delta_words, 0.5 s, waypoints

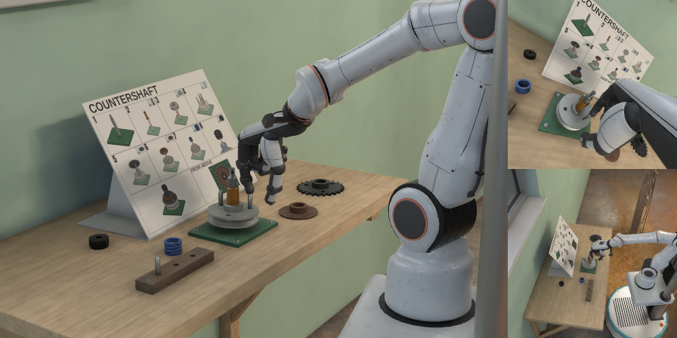R 2 559 1636, -6 100 7, -64 -9 76, 25, tips 21 34 177, 21 99 178, 9 61 105, -14 58 93, -30 55 85. Base. Camera 652, -1 30 95, 100 2 0

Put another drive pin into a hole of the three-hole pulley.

R left 3 up 36 near 4 tipnear 1 cw 4 tipright 1 close 1t501500500i500499500m500500501r500500499l501500500
